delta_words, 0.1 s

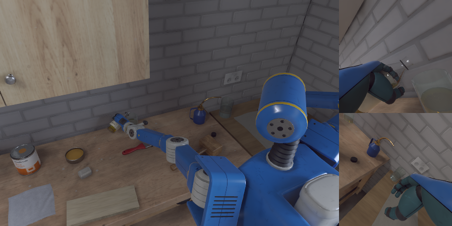R 569 853 1127, 0 100 0, -43 0 90, 39, tips 15 20 124, 24 74 125, 7 74 125. L -271 929 1153, -31 71 63, 72 61 -33, 6, tips 22 -36 122, 25 -69 125, 5 -43 106. Base. Camera 995, 2 59 80, 100 -3 0

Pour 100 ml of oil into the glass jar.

R right 0t500500500i500501500m500500500 L up 8 near 1 tipaway 4 tipright 3 close 6t502483495i499505499m500504497 B500500500
